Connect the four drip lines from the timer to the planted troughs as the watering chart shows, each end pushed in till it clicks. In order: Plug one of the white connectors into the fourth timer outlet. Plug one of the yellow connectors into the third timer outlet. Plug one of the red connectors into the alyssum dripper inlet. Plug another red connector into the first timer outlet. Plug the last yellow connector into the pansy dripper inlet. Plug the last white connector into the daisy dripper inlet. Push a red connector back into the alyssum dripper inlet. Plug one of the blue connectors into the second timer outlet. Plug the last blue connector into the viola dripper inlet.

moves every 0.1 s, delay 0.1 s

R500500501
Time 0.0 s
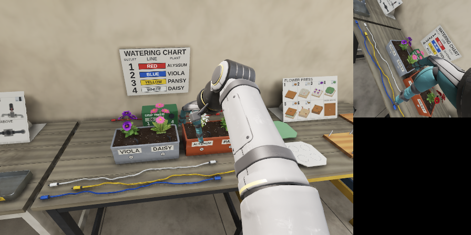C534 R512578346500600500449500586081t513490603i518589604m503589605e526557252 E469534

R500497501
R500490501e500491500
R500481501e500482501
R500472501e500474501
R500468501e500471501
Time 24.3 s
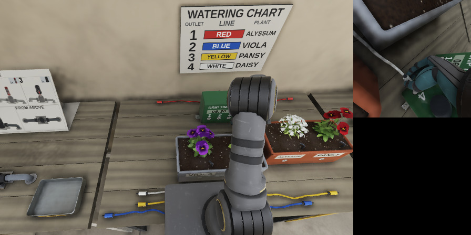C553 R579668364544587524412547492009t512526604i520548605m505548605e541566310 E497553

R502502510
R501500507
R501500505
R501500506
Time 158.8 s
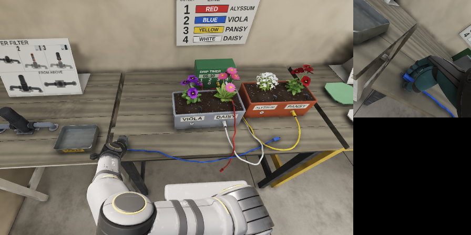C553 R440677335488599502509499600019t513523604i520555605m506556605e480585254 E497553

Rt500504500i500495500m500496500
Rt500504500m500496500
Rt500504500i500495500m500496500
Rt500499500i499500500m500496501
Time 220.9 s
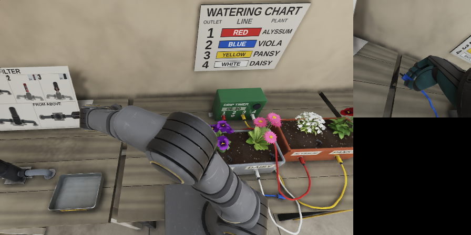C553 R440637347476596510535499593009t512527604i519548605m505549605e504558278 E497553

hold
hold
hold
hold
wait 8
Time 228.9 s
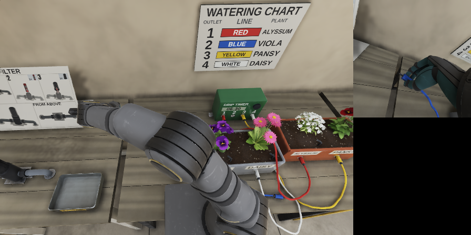C553 R436632351472595510535500594009t512526605i520547605m504549605e503560279 E497553

R469462528504497512500
R467461527505497514500
R467459526506498516500
R469459524507499518500
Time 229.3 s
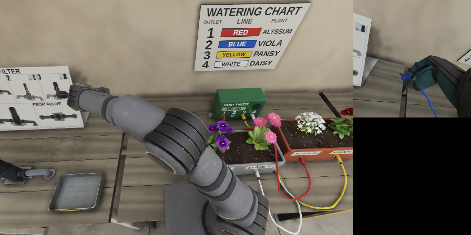C553 R424619360457589514532500595009t512526605i520547605m504549605e501562283 E497553

R477459521507504519500
R487463518507510518500
R502470515505516513500
R515479512503521507500
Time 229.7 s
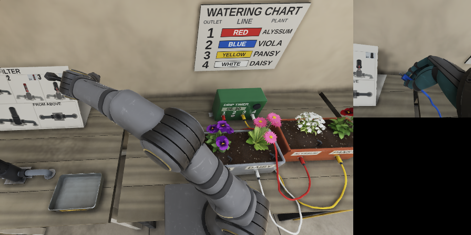C553 R419609366445580524539500592009t512526605i520547605m504549605e500564284 E497553

R526486511501524502500
R534492511499525498500
R540495510498525497500
R545498510497525496500
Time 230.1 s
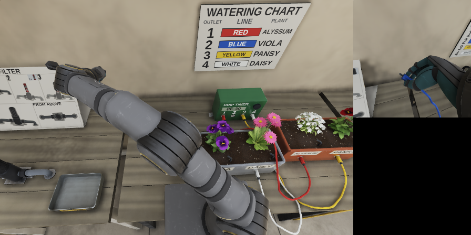C553 R428605370452579537562501579009t512526605i520547605m504549605e499564283 E497553

R549499510497526496500
R553500511496526496500
R558500512496526497500
R563501513496525497500
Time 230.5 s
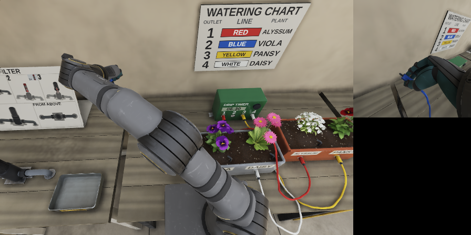C553 R444605373466582546581500559009t512526605i520547605m504549605e499564283 E497553

R568501513497525498500
R571501513497525498500
R572502512497524499500
R573502512498523499500
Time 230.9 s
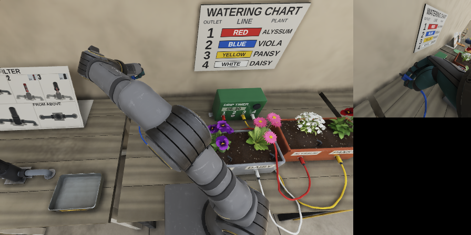C553 R469606378482585550595501532009t512526605i520547605m504549605e503561284 E497553

R573502512498522499500
R573501511499521499500
R573502510499521499500
R574501509499521500500
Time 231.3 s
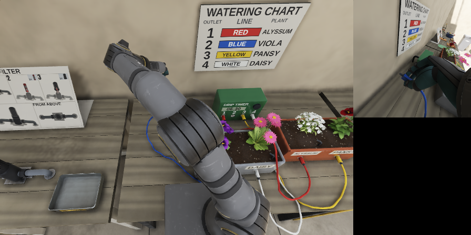C553 R492606381495585552600500510009t512526605i520547605m504549605e508558285 E497553

R574502507498521500500
R574502506498520500500
R574502504498520500500i497487494m500493497
R574503501498520500500
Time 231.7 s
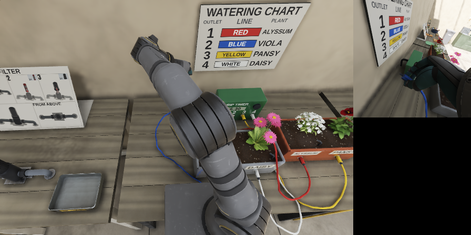C553 R512607383505586551600500490009t512526605i520547605m505549605e513557287 E497553

R574503497497521500500
R573503492496522501500
R572504486494522502500
R570506480493522503500
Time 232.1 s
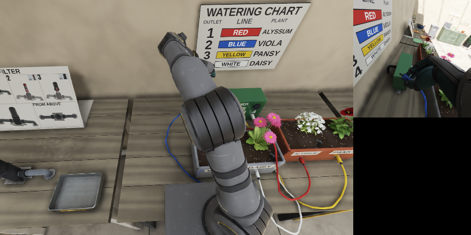C553 R536608381515588545594500467009t512526605i520547605m505549605e517556290 E497553

R566510473491521504500
R561514467489520505500
R552520465488516506500
R543524466488512507500
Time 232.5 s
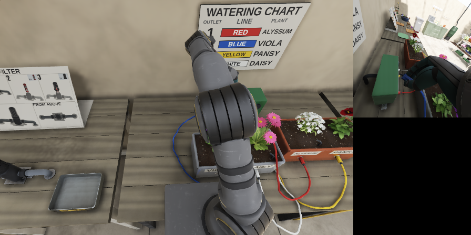C553 R555613371519593532585501448009t512526605i520547605m505549605e522555291 E497553

R532526472490507506500
R523524479492503505500
R514517487
R507509493497500502500
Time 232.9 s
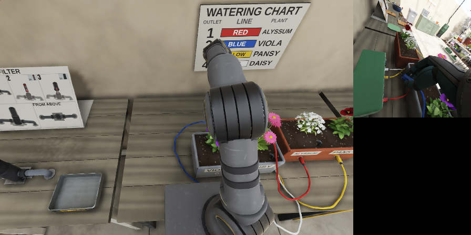C553 R564620363515596522582500443009t512526605i520547605m505549605e525554291 E497553

hold
hold
hold
hold
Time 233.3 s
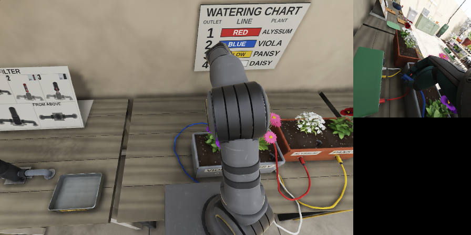C553 R564621362514597521582500443009t512526605i520547605m505549605e525554291 E497553

hold
hold
hold
hold
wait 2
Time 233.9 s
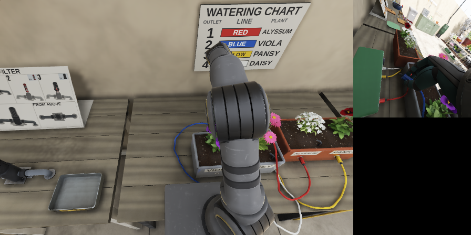C553 R564621362514597521582500443009t512526605i520547605m505549605e525554291 E497553

hold
hold
hold
hold
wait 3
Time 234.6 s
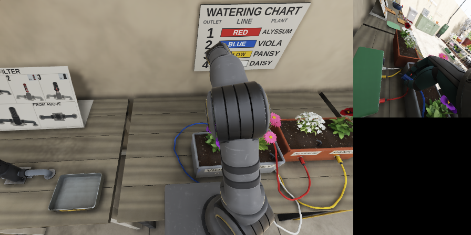C553 R564621362514597521582500443009t512526605i520547605m505549605e525554291 E497553

hold
hold
hold
hold
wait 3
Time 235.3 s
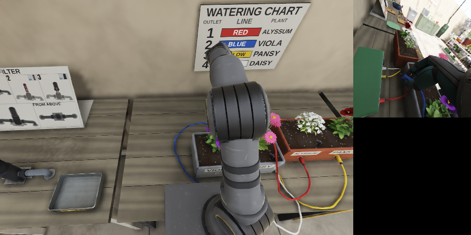C553 R564621362514597521582500443009t512526605i520547605m505549605e525554291 E497553

hold
hold
hold
hold
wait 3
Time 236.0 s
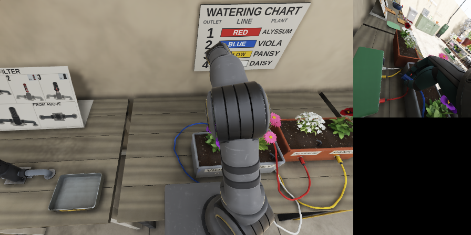C553 R564621362514597521582500443009t512526605i520547605m505549605e525554291 E497553

hold
hold
hold
hold
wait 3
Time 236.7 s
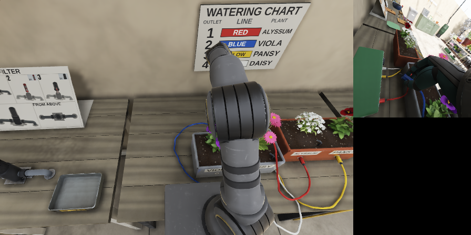C553 R564621362514597521582500443009t512526605i520547605m505549605e525554291 E497553

R505513497497501502500t504522492i497485494m500492497
R509526494494501504500t504523491i497485493m500492496
R514540492491501506500t504524491m500491496
R516547492490499507500
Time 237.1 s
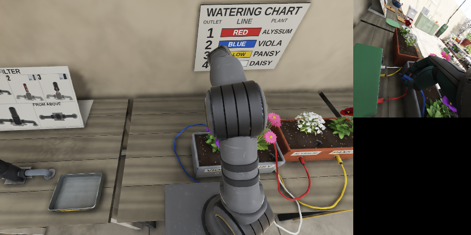C553 R566629360510598514581500442009t511526605i523545604m506550606e525555294 E497553

R518551493489496508500
R518552494490492507500
R518552496491487506500
R517550498492483505500t506525490i493487493
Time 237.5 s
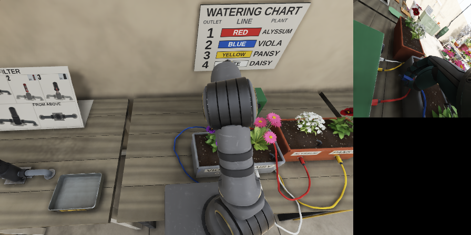C553 R571644358503600505585500448009t511526605i523545604m506550606e526560301 E497553

R515545500493480504500
R513541501495478503500
R510536504498476502500
R507533505500476502500i500485494m499495498
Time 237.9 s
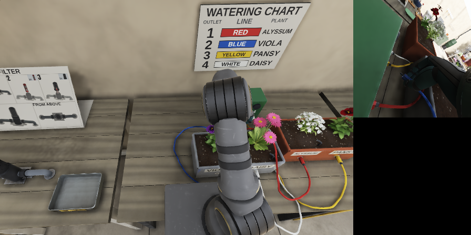C553 R575658358499600498595500468009t514526605i516548605m505547605e526564306 E497553

R503527510504477503500
R499522513507479505500
R497516516510482506500t500524490i501483492
R495511517511485506500
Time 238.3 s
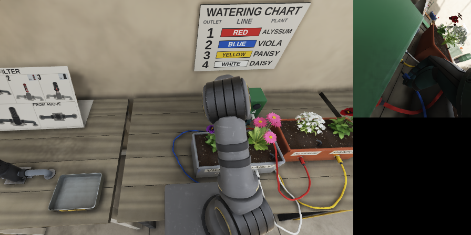C553 R575666363494600504600506494008t515527605i514549605m504547605e527565307 E497553

R494506516511488505500t499523491
R494504514509491504500
R496502510506494502500t498523491
hold
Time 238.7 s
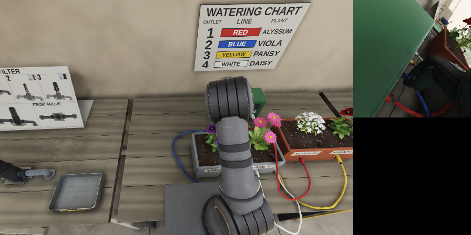C553 R573667367489599512599510504009t514527605i514549605m504547605e528564307 E497553

R500500502
hold
Rt498523490i503482492
hold
